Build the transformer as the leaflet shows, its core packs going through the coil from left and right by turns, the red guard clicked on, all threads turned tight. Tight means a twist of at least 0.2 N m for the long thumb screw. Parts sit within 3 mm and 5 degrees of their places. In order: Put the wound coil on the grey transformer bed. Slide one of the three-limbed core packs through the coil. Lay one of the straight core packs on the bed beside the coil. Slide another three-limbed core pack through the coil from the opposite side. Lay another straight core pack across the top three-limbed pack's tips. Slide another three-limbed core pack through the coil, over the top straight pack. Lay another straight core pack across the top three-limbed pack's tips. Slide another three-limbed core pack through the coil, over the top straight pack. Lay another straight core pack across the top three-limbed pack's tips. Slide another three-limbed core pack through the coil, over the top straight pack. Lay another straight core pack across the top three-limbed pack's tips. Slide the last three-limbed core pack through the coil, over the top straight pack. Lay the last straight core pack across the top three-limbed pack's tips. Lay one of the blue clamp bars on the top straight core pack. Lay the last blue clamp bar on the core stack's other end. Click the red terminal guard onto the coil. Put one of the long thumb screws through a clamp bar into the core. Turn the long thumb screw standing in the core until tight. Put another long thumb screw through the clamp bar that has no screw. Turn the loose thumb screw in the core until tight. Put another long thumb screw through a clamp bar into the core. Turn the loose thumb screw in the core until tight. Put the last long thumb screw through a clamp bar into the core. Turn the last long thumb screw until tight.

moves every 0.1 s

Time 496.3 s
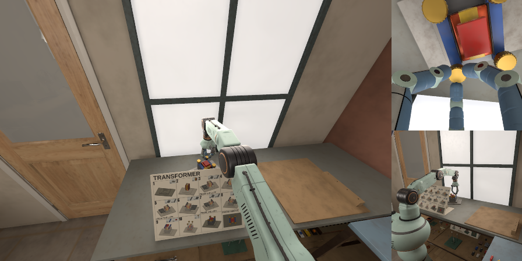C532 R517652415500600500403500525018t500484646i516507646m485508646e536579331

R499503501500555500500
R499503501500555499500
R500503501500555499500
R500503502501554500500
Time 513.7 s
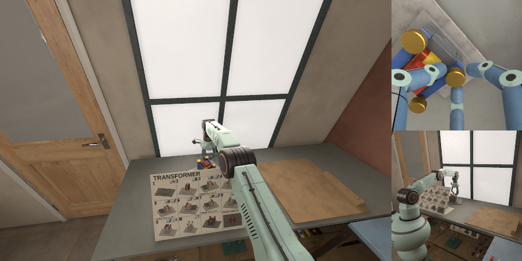C532 R517655415500600500566500575030t500477646i519511646m480512647e536580331

hold
Rt500504500i496498500
Rt500499500i496498500m500499500
Rt500499500i496498500
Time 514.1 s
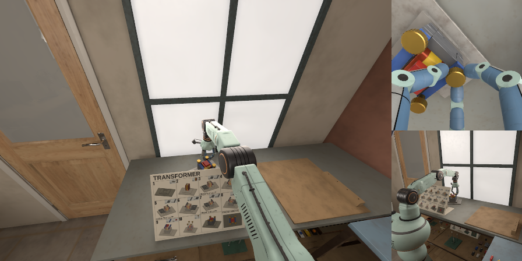C532 R517655415500600500566500575023t500479647i516509647m483510647e536580331

Ri499499500
Rt500512495i487492493m514492493
Rt500521490i477486484m525486484
Rt500522489i475485482m527485482
hold
Rm525485483
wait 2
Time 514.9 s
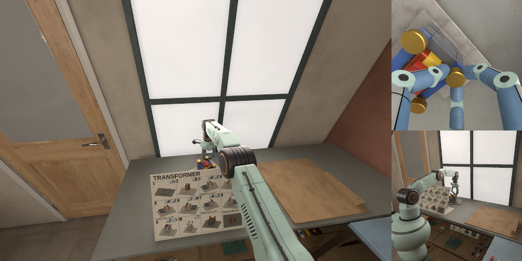C532 R517655415500600500566500575018t500481646i514508646m485509646e536580331

R500499500500508500500
R500499500500516500500
R500499500500518500500
R499499500500519500500
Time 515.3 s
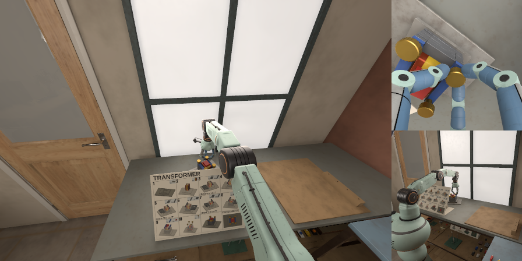C532 R518655415500600499579501562018t500481646i515506646m487510646e536580331

R499499500501519500500t500522488i472488481m524482482
R499499501501519500500t500524486i469487477m526479478
R499499501500519500500t500527484i465487474m527476475
R499499501500518500500t500528483i464486472m529475473
